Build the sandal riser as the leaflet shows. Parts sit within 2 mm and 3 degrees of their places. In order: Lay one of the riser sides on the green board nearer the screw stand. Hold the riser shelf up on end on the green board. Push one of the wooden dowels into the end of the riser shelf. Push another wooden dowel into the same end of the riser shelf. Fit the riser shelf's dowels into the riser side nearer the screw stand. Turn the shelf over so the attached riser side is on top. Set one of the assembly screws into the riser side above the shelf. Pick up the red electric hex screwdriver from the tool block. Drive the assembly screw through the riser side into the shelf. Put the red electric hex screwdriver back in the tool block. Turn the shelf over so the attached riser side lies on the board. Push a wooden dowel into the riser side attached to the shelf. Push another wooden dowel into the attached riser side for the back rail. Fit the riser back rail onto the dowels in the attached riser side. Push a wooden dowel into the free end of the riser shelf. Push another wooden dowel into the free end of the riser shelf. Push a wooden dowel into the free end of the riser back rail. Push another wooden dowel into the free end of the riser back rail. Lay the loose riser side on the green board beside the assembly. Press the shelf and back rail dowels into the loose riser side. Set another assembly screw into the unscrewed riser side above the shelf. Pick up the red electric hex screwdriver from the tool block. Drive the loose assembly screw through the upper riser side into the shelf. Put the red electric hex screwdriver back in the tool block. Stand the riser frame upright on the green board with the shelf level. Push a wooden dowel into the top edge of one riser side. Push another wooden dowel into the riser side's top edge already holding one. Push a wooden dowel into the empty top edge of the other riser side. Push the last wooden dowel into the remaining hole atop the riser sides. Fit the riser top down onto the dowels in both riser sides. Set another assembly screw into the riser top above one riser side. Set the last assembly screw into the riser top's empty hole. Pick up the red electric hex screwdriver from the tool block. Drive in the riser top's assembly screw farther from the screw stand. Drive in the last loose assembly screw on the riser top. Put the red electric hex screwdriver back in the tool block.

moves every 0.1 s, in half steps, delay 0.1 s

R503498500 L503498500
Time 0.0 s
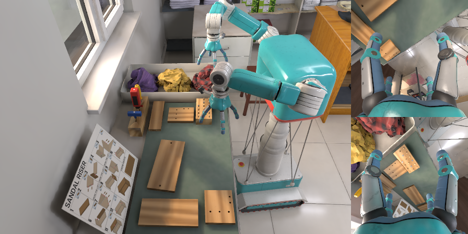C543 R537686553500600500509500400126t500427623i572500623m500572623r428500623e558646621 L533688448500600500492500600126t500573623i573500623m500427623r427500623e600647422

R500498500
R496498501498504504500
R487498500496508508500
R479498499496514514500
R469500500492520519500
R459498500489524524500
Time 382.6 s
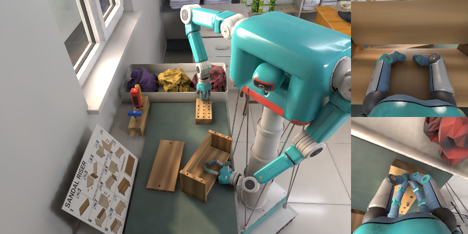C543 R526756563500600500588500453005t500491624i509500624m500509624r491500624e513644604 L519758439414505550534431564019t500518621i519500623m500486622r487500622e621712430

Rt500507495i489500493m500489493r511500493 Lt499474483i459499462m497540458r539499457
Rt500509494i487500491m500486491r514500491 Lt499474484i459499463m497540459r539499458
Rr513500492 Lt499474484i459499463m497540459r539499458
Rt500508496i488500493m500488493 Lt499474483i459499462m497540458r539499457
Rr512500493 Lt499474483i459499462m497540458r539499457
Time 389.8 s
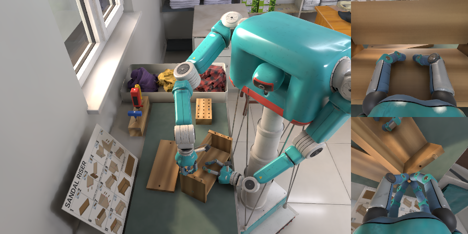C543 R498725413500600499453500412007t500489623i510500623m500510623r490500623e503660485 L519758439414505550534431564019t500518622i519500623m500486622r487500622e621712430

R503480500i502500500m500503500r498500500 Lt499474483i459499463m497541458r539499458
R501486502t500499500 Lt499474484i459499463m497541458r539499458
Lt499474484i459499463m497541458r539499458
Lt499474484i459499463m497541458r539499458
Lt499474483i459499463m497541457r539499458
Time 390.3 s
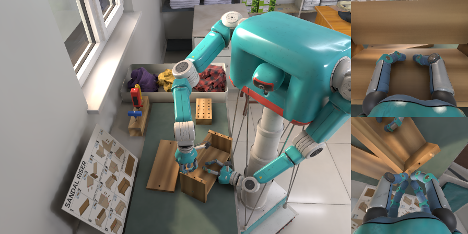C543 R498722413500600500453500412012t500487623i512500623m500513623r487500623e502659485 L519758439414505550534431564019t500518622i519500623m500486622r487500622e621712430

Lt499474483i460499463m497541457r539499458
Rt500504500i496500500m500495500r504500500 Lt499474483i460499463m497541457r539499458
Lt499474483i460499463m497541457r539499458
Ri496500500r504500500 Lt499474483i460499463m497541457r539499458
Rt500504500i495500500m500495500r505500500 Lt499474483i460499463m497541457r539499458
Rt500504500m500495500r505500500 Lt499474483i460499463m497541457r539499458
Ri495500500m500494500r505500500 Lt499474483i460499463m497541457r539499458
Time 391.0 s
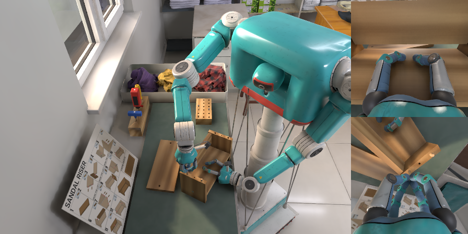C543 R498722413500600500453500412004t500491623i509500623m500509623r491500623e502659485 L519758439414505550534431564019t500518622i519500623m500486622r487500622e621712430

Rt500505500i494500499r506500499 Lt499474483i460499463m497541457r539499458
R503500500t500503498i495500497m500494497r506500497 Lt499474483i460499463m497541457r539499458
R501504502t500505497i491500495m500491495r509500495 Lt499474483i460499463m497541457r539499458
R501516502t500506497m500490495r510500495 Lt499474483i460499463m497541457r539499458
R501528504r509500496 Lt499474483i460499463m497541457r539499458
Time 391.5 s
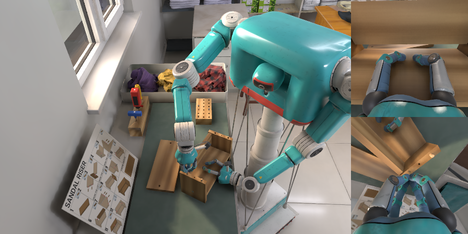C543 R498722413500600500453500412001t500493624i507500624m500507625r493500624e502659485 L519758439414505550534431564019t500518622i519500623m500486622r487500622e621712430

R504540507t500507497i490500495m500489494r511500495 Lt499474483i460499463m497541457r539499458
R505550509t500508496i489500495m500489494r510500495 Lt499474483i460499463m497541457r539499458
R503552510503500500500r511500494 Lt499474483i460499463m497541457r539499458
R503548510i488500494m500487493r513500493 Lt499474483i460499463m497541457r539499458
R499498498500500500500 L499496498500500500500t499474483i460499463m497541457r539499458
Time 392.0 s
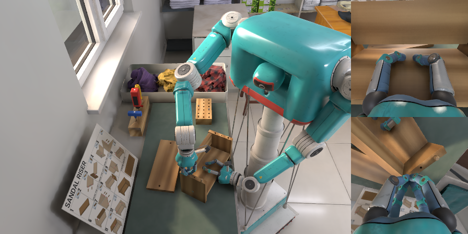C543 R498728413500600498453498412000t500493624i507500624m500506624r493500624e504662485 L519758439414505550533431564019t500518622i519500623m500486622r487500622e621712429

R499494498r512500494 Lt499474483i460499463m497541457r539499458
Rm500488494 Lt499474483i460499463m497541457r539499458
Ri489500494m500488493r511500493 Lt499474483i460499463m497541457r539499458
Ri490500495m500488494r511500494 Lt499474483i460499463m497541457r539499458
Rt500506497m500488494r511500494 Lt499474483i460499463m497541457r539499458
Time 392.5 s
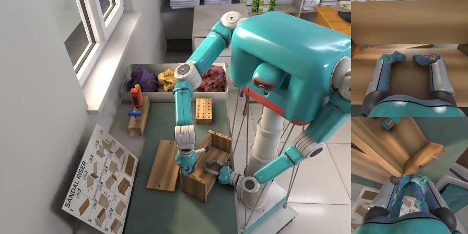C543 R498727412499600498453498412000t500495623i506500624m500506624r494500624e504661485 L519758439414505550534431564019t500518622i519500623m500486622r487500622e621712429

R503500503t500502498i493500495m500493495r507500495 Lt499474483i460499463m497541457r539499458
R503496503t500495499i502500497m500502497r498500497 Lt499474483i460499463m497541457r539499458
R501488502t500491500i508500499m500509499r492500499 Lt499474483i460499463m497541457r539499458
R500480500t500492500i508500499m500509499r492500499 Lt499474483i460499463m497541457r539499458
R500480500m500507500 Lt499474483i460499463m497541457r539499458
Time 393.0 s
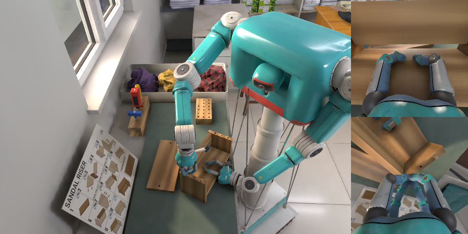C543 R498726413500600499453499412008t500489623i510500623m500510623r490500623e503661485 L518758439414505550534431564019t500518622i519500623m500486622r487500622e621712429

R503486500 Lt499474483i460499463m497541457r539499458
R503490500t500499500 Lt499474483i460499463m497541457r539499458
R501494502 Lt499474483i460499463m497541457r539499458
Lt499474483i460499463m497541457r539499458
Lt499474483i460499463m497541457r539499458
Lt499474483i460499463m497541457r539499458
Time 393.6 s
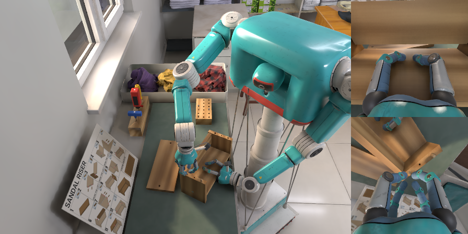C543 R498723413500600498453498412018t500485623i515500623m500516623r485500623e502660485 L518758439414505550534431564019t500518622i519500623m500486622r487500622e621712429

R501498504 Lt499474483i460499463m497541457r539499458
R498494517500500497500 Lt499474483i460499463m497541457r539499458
R494490536502500496500 Lt499474483i460499463m497541457r539499458
R486486565502502493500 L501496502t499474483i460499463m497541457r539499458
R482482592502502490500 Lt499474484i460499464m497541458r539499459
R480482612504502489500e441506605 Lt499474483i460499463m497541457r539499458
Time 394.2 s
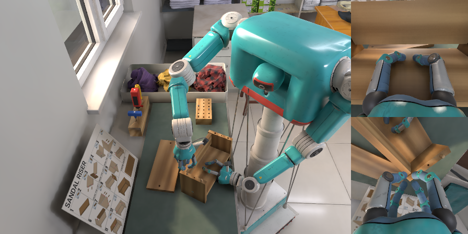C543 R496722420503600499452501412018t500485623i515500623m500516623r485500623e496661493 L518758439414505550534431564019t500518622i519500623m500486622r487500622e621712429

R481486619504502489500e448502610 Lt499474483i460499463m497541457r539499458
R483496622504502489500 Lt499474483i460499463m497541457r539499458
R486502622504502489500 Lt499474484i460499464m497541458r539499459
R493508622504502492500 Lt499474484i460499464m497541458r539499459
R499516622 Lt499474484i460499464m497541458r539499459
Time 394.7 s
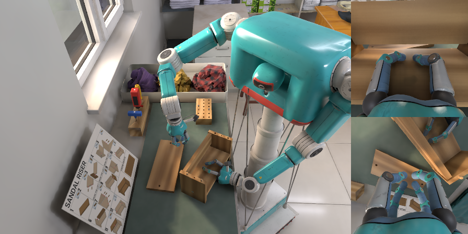C543 R491720452512599502451508413018t500485623i515500623m500516623r485500623e484663523 L518758439414505550534431564019t500518622i519500623m500486622r487500622e621712429

R508524620 Lt499474483i460499463m497541457r539499458
R514528618 Lt499474483i460499463m497541457r539499458
R521532617501498502500 Lt499474484i460499464m497541458r539499459
R528534617500498503500 Lt499474484i460499464m497541458r539499459
R534534614499498506500 Lt499474484i460499464m497541458r539499459
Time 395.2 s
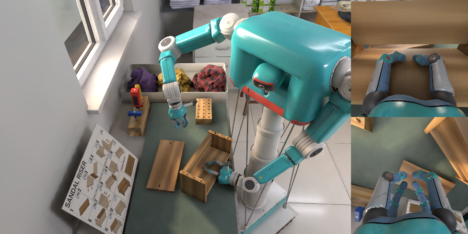C543 R493728484513599503451509413018t500485623i515500623m500516623r485500623e485664554 L518758439414505550534431564019t500518622i519500623m500486622r487500622e621712429

R537534612499500506500 Lt499474483i460499463m497541457r539499458
R543536609498498507500 Lt499474483i460499463m497541457r539499458
R547536609498498507500 Lt499474484i460499464m497541458r539499459
R550534609499498508500e542466580 Lt499474484i460499464m497541458r539499459
R550534609499498508500 Lt499474484i460499464m497541458r539499459
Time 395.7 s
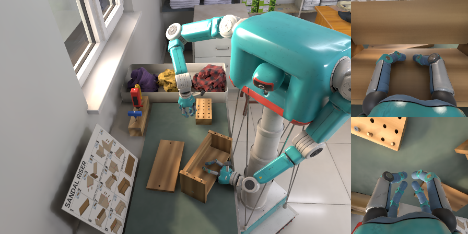C543 R503738514507600502452505412018t500485623i515500623m500516623r485500623e495659581 L518758439414505550534431564019t500518622i519500623m500486622r487500622e621712429

R549532602498498507500 Lt499474484i460499464m497541458r539499459
R549528592498500507500 Lt499474484i460499464m497541458r539499459
R537518568 Lt499474484i460499464m497541458r539499459
R523510543500500503500 Lt499474483i460499464m497541457r539499458
R509504521 Lt499474483i460499464m497541457r539499458
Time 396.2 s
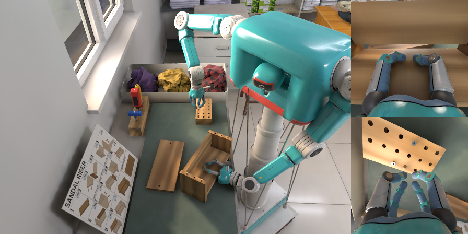C543 R515746539501600500452501412018t500484623i515500623m500516623r485500623e506650596 L519758439414505550534431564019t500518622i519500623m500486622r487500622e621712429

Lt499474483i460499464m497541457r539499458
Lt499474483i460499464m497541457r539499458
Lt499474483i460499464m497541457r539499458
Lt499474484i460499464m497541457r539499459
Lt499474484i460499464m497541457r539499459
Lt499474483i460499464m497541457r539499458
R500500500 Lt499474483i460499464m497541457r539499458
Lt499474483i460499464m497541457r539499458
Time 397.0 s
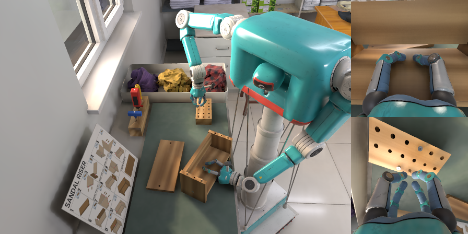C543 R516747541500600500452500412018t500484623i515500623m500516623r485500623e507649598 L519758439414505550534431564019t500518622i519500623m500486622r487500622e621712429

Lt499474484i460499464m497541457r539499459
Lt499474484i460499464m497541457r539499459
Lt499474483i460499464m497541457r539499458
R503500500 Lt499474483i460499464m497541457r539499458
R503506500 Lt499474483i460499464m497541457r539499458
R503516500500498500500 Lt499474484i460499464m497541457r539499459
R501524502 Lt499474484i460499464m497541457r539499459
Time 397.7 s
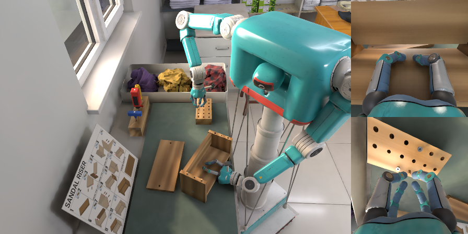C543 R517749541500600500453500412018t500484623i515500623m500516623r485500623e507650597 L519758439414505550534431564019t500518622i519500623m500486622r487500622e621712429

R501526502 Lt499474484i460499464m497541457r539499459
R503522500 Lt499474483i460499464m497541457r539499458
R503516500 Lt499474483i460499464m497541457r539499458
R500510500 Lt499474483i460499464m497541457r539499458
R500504500 Lt499474484i460499464m497541457r539499459
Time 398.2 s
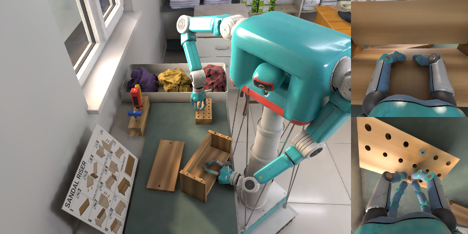C543 R517755541500600500453500412018t500484623i515500623m500516623r485500623e508655597 L519758439414505550534431564019t500518622i519500623m500486622r487500622e621712429

Lt499474484i460499464m497541457r539499459
Lt499474484i460499464m497541457r539499459
Lt499474483i460499464m497541457r539499458
Lt499474483i460499464m497541457r539499458
Lt499474483i460499464m497541457r539499458
Rt500505500i496500500m500495500r504500500 Lt499474484i460499464m497541457r539499459
Lt499474484i460499464m497541457r539499459
Rt500505500i496500500m500495500r504500500 Lt499474484i460499464m497541457r539499459
Rt500505500i495500500m500494500r505500500 Lt499474483i460499464m497541457r539499458
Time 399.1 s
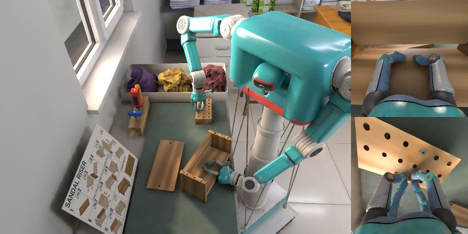C543 R517756541500600500453500412012t500488623i513500623m500513623r487500623e508656596 L519758439414505550534431564019t500518622i519500623m500486622r487500622e621712429

Rt500505500m500495500r505500500 Lt499474483i460499464m497541457r539499458
Rt500505500i495500500m500494500r505500500 Lt499474484i460499464m497541457r539499459
Rt500500499i495500500m500499499r501500500 Lt499474484i460499464m497541457r539499459
Rt500502499i499500499m500496498r502500499 Lt499474484i460499464m497541457r539499459
Rt500506497i494500496m500491495r508500496 Lt499474483i460499464m497541457r539499458
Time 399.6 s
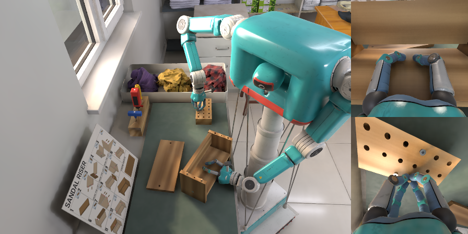C543 R517755541500600500453500412005t500491624i509500624m500510625r490500624e508656596 L519758439414505550534431564019t500518622i519500623m500486622r487500622e621712429

Rt500510495i490500493m500486493r513500493 Lt499474483i460499464m497541457r539499458
Rt500508496i491500495m500488494r511500494 Lt499474484i460499464m497541457r539499459
Lt499474484i460499464m497541457r539499459
Lt499474484i460499465m497541457r539499459
Lt499474484i460499465m497541457r539499459
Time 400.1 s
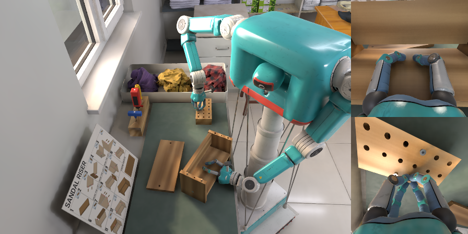C543 R517755541500600500453500412003t500492624i508500623m500509624r491500623e508656596 L519758439414505550534431564019t500518622i519500623m500486622r487500622e621712429

Lt499474484i460499465m497541457r539499459
R501492502m500488493r511500494 Lt499474484i460499465m497541457r539499459
R501484502t500508495i491500495m500487493 Lt499474484i460499465m497541457r539499459
R500472497 Lt499474484i460499465m497541457r539499459
R497456490500498500500 Lt499474484i460499465m497541457r539499459
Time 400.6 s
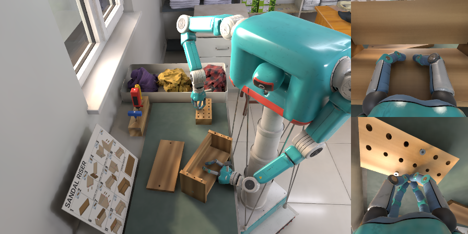C543 R517754541500600500453500412003t500492623i508500623m500509624r491500623e508655597 L519758439414505550534431564019t500518622i519500623m500486622r487500622e621712429

R489448470502494496500t500509496i490500495 Lt499474484i460499465m497541457r539499459
R478446445502488490500m500486492r512500493 Lt499474484i460499465m497541457r539499459
R474448418504482486500t500509495 Lt499474484i460499465m497541457r539499459
R478448397505476483500i490500494 Lt499474484i460499465m497541457r539499459
R487444386503474482500 Lt499474484i460499465m497541457r539499459
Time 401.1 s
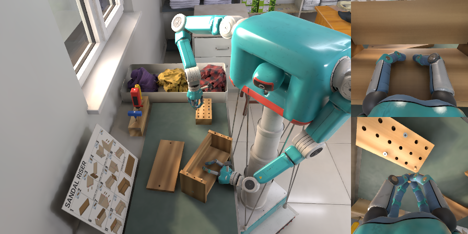C543 R512740527508600503463506407003t500492624i508500623m500509624r491500623e501652591 L519758439414505550534431564019t500518622i519500623m500486622r487500622e621712429

R499440385502474483500 Lt499474484i460499465m497541457r539499459
R516438386500474484500e450528394 Lt499474484i460499465m497541457r539499459
R531438389500472487500 Lt499474484i460499465m497541457r539499459
R545440394496472493500 Lt499474484i460499465m497541457r539499459
R557444399495472497500 Lt499474484i460498465m497541457r539499459
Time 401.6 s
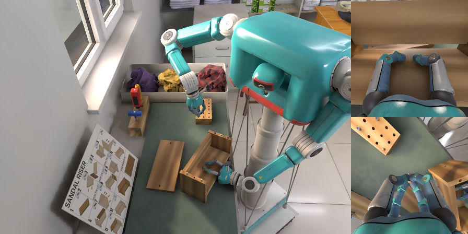C543 R516724496520598508489510401003t500493623i508500622m500509624r491500623e487661565 L518758439414505550534431564019t500518622i519500623m500486622r487500622e621712429

R569450405493472501500 Lt499474484i460498465m497541457r539499459
R579458407491472508500 Lt499474484i460498465m497541457r539499459
R586472409490472513500 Lt499474484i460498465m497541457r539499459
R590490414488470517500 Lt499474484i460498465m497541457r539499459
R581510429488474520500 Lt499474484i460498465m497541457r539499459
